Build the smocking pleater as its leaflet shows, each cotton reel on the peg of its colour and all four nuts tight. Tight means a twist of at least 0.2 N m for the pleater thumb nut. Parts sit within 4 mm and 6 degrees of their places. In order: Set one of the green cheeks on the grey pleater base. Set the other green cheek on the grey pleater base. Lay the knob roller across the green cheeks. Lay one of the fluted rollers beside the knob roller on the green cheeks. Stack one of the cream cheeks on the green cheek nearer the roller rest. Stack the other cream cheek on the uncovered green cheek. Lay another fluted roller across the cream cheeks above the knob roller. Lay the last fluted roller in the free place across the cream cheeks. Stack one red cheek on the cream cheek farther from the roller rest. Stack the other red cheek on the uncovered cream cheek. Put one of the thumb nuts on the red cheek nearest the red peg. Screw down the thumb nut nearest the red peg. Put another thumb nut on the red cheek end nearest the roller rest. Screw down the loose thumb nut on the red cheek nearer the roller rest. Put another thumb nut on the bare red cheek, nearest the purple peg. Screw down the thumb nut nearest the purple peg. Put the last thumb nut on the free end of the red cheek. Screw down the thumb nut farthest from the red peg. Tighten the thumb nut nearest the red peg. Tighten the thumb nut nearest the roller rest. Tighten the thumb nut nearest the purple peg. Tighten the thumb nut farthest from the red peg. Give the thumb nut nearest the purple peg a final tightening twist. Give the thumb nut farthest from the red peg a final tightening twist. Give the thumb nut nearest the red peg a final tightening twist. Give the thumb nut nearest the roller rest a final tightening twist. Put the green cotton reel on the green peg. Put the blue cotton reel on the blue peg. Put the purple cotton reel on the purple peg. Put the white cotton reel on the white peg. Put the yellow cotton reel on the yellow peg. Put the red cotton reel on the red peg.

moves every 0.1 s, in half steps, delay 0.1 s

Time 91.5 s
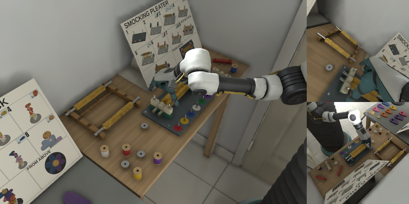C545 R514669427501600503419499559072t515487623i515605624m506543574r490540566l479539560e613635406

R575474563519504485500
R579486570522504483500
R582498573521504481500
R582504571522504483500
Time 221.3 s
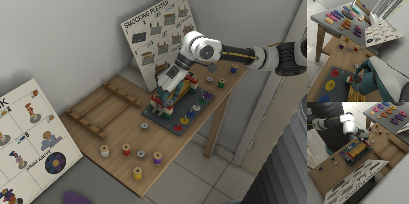C545 R520672421500600500422500438017t511524624i519567625m507545570r490541562l479540556e616630432

Rt489508500i510492500
Rt498510499i503491499
Rt507513499i495488497
Rt512514498i492486495
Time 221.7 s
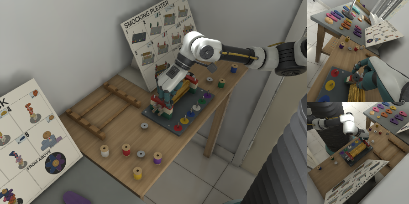C545 R520672421500600500422500438003t499533624i531558625m507545570r490541562l479540556e616630432

Rt513508499i493488496
Rt513508499i493489496
hold
Rt512510498i493488495
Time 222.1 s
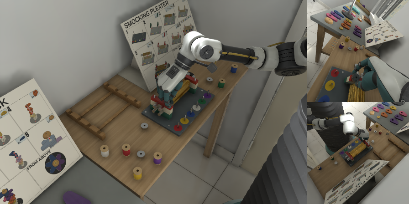C545 R519672421500600500422500438005t504532625i527559626m507545570r490541562l479540556e616630432

Rt512512496
Rt513513495i494487494
Rt512514495i494487494
Rt511515495
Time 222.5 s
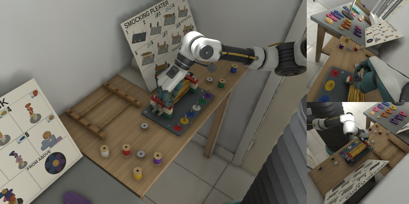C545 R519672421500600500422500438010t509529624i522562626m507545570r490541562l479540556e616630432

Rt509516495i497485495
Rt502500500i497500500
Rt501497500i499503500
Rt499496500i500504500
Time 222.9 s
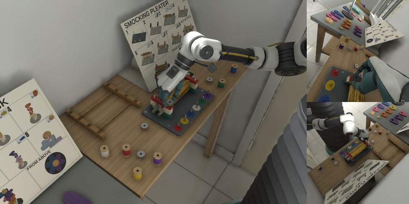C545 R519672421500600500422500438013t514527625i515564626m507545570r490541562l479540556e616630432

Rt497497499i504503499
Rt490500500i509500500
Rt486505500i513495500
Rt486508500i512493500
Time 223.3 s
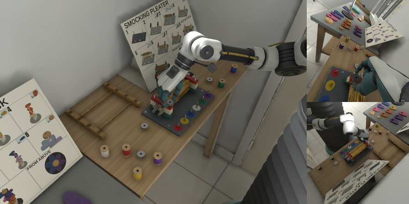C545 R520672421500600500422500438017t508524624i522567625m507545570r490541562l479540556e616630432

Rt494509499i506492499
Rt503511499i498490498
Rt511514498i493486496
Rt512513498i492485495
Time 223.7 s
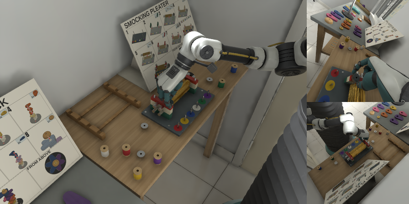C545 R520672421500600500422500438002t500534624i530558625m507545570r490541562l479540556e616630432

Rt513508499i494489496
Ri494489496
Rt513509498i493489495
Rt513510497
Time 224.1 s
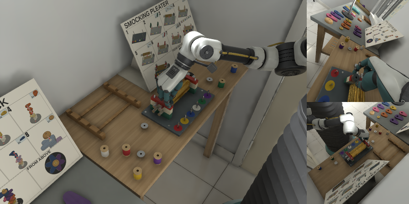C545 R519672421500600500422499438005t504533624i527559626m507545570r490541562l479540556e616630432

Rt513512496i494487494
Rt512513496i494487495
Rt512514496
Rt510515495i496485494
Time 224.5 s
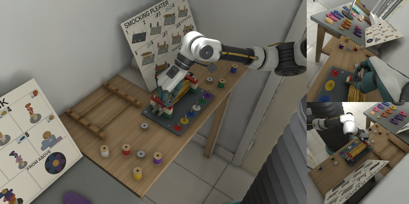C545 R519672421500600500422500438010t510529624i520563626m507545570r490541562l479540556e616630432

Ri499485495
Rt501498500i498502500
Rt500495500i500505500
Rt498496500i502504500
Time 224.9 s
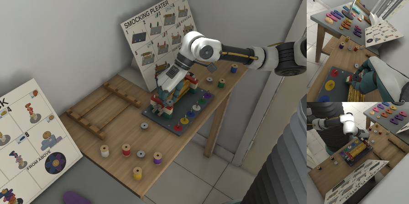C545 R519672421500600500422500438014t514526624i515565626m507545570r490541562l479540556e616630432

Rt493499500i507501500
Rt488503500i512497500
Rt485507500i513493500
Rt491508499i509492499
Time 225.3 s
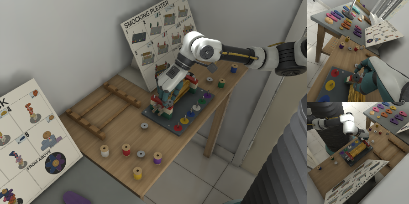C545 R520672421500600500422500438015t505525625i525565626m507545570r490541562l479540556e616630432

Rt499510499i501491498
Rt508513499i494488497
Rt512514498i492485495
Rt513509499i493488496
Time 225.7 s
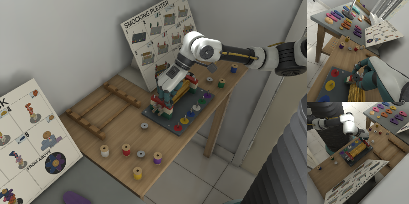C545 R520672421500600500422500438002t501534624i529558625m507545570r490541562l479540556e616630432

Ri494489496
Rt513509498i493489495
Rt512510498i493488495
Rt513511496i493488494
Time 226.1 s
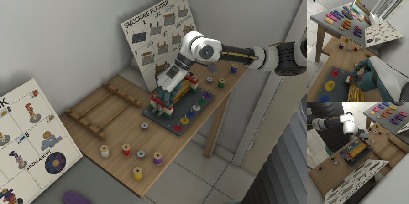C545 R519672421500600500422500438006t504532625i526560626m507545570r490541562l479540556e616630432

Rt512513496
Rt512514495i495486494
Rt510515495
Rt509516495i497485495
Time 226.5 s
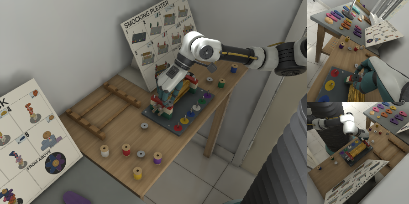C545 R519672421500600500422500438011t512528624i519563625m507545570r490541562l479540556e616630432

Rt502499500i498501500
Rt500496500i499504500
Ri501504500
Rt495498500i504502500
